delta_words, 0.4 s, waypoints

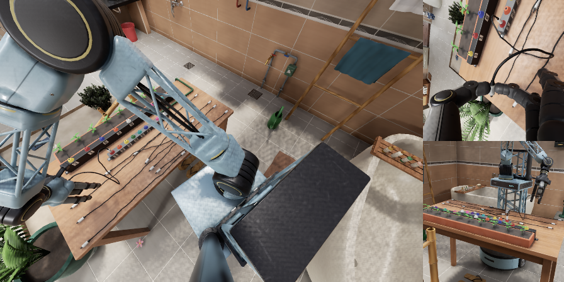R -617 617 142, -41 83 39, 79 53 -29, 5, tips 0 -17 158, 30 99 175, 0 11 160, -30 97 175. Base. Camera 830, 0 87 49, 100 0 0

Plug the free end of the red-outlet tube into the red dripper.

R left 50 up 52 away 91 tipaway 28 ccw 8 tipright 4 close 5t500525483i500496501m500463470r500497501 B500500500
